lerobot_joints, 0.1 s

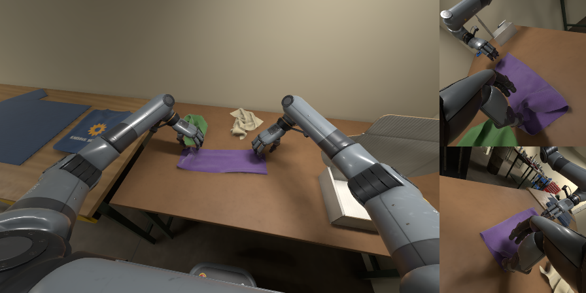R joints 56 31 -43 59 96 -89 -88, 611 -123 65, 0 2 -100, -44 90 1, 44, tips 17 17 123, 26 77 125, 6 77 125, -15 77 121. L joints 41 46 -33 77 95 -80 -71, 596 220 65, -1 -3 -100, 3 100 -4, 50, tips 17 -14 123, 27 -80 125, 6 -80 125, -16 -80 121. Torso joints 713. Base. Head 9 49. Camera 128 12 625, 65 10 -75, 15 -99 0
{"right_j1.pos": 56.1, "right_j2.pos": 31.3, "right_j3.pos": -43.4, "right_j4.pos": 59.2, "right_j5.pos": 95.7, "right_j6.pos": -89.1, "right_j7.pos": -87.6, "right_grip.pos": 46, "right_thumb_x.pos": 16.5, "right_thumb_y.pos": 16.5, "right_thumb_z.pos": 123.3, "right_index_x.pos": 26.3, "right_index_y.pos": 76.9, "right_index_z.pos": 125.0, "right_middle_x.pos": 5.6, "right_middle_y.pos": 77.2, "right_middle_z.pos": 124.6, "right_ring_x.pos": -15.3, "right_ring_y.pos": 77.2, "right_ring_z.pos": 120.9, "left_j1.pos": 40.5, "left_j2.pos": 46.3, "left_j3.pos": -33.0, "left_j4.pos": 76.8, "left_j5.pos": 95.2, "left_j6.pos": -80.4, "left_j7.pos": -70.6, "left_grip.pos": 52, "left_thumb_x.pos": 16.7, "left_thumb_y.pos": -13.7, "left_thumb_z.pos": 123.3, "left_index_x.pos": 26.5, "left_index_y.pos": -79.6, "left_index_z.pos": 124.9, "left_middle_x.pos": 5.6, "left_middle_y.pos": -80.4, "left_middle_z.pos": 124.8, "left_ring_x.pos": -15.5, "left_ring_y.pos": -79.7, "left_ring_z.pos": 121.0, "t1.pos": 712.7, "forward.pos": 0.0, "left.pos": 0.0, "turn_left.pos": 0.0, "pan.pos": 8.6, "tilt.pos": 48.8}

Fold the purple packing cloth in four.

{"right_j1.pos": 56.5, "right_j2.pos": 30.3, "right_j3.pos": -43.7, "right_j4.pos": 57.2, "right_j5.pos": 95.4, "right_j6.pos": -89.2, "right_j7.pos": -89.0, "right_grip.pos": 46, "right_thumb_x.pos": 17.0, "right_thumb_y.pos": 16.7, "right_thumb_z.pos": 123.4, "right_index_x.pos": 26.2, "right_index_y.pos": 76.8, "right_index_z.pos": 125.0, "right_middle_x.pos": 5.6, "right_middle_y.pos": 77.3, "right_middle_z.pos": 124.6, "right_ring_x.pos": -15.7, "right_ring_y.pos": 77.5, "right_ring_z.pos": 120.8, "left_j1.pos": 40.5, "left_j2.pos": 46.3, "left_j3.pos": -33.0, "left_j4.pos": 76.7, "left_j5.pos": 95.2, "left_j6.pos": -80.4, "left_j7.pos": -70.6, "left_grip.pos": 52, "left_thumb_x.pos": 16.8, "left_thumb_y.pos": -13.7, "left_thumb_z.pos": 123.3, "left_index_x.pos": 26.3, "left_index_y.pos": -79.4, "left_index_z.pos": 124.9, "left_middle_x.pos": 5.6, "left_middle_y.pos": -79.9, "left_middle_z.pos": 124.7, "left_ring_x.pos": -15.6, "left_ring_y.pos": -79.9, "left_ring_z.pos": 121.1, "t1.pos": 712.6, "forward.pos": 0.0, "left.pos": 0.0, "turn_left.pos": 0.0, "pan.pos": 8.7, "tilt.pos": 48.8}
